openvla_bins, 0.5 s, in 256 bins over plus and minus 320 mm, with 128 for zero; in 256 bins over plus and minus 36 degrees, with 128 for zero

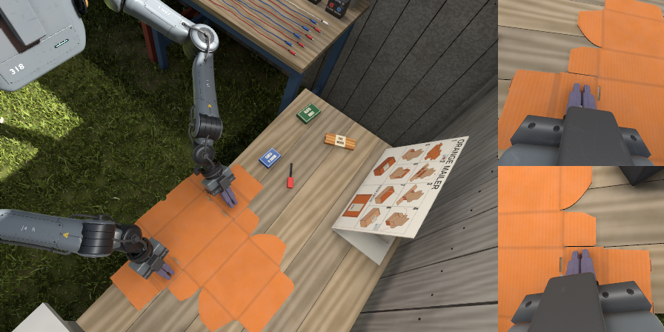R -244 320 941, 36 66 66, -55 72 -43, 7. L -59 122 1061, 42 79 45, -70 60 -38, 7. Base. Camera 1025, 10 -45 -89

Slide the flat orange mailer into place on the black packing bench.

126 126 128 128 128 128 22 125 126 129 128 128 128 23 128 128 128
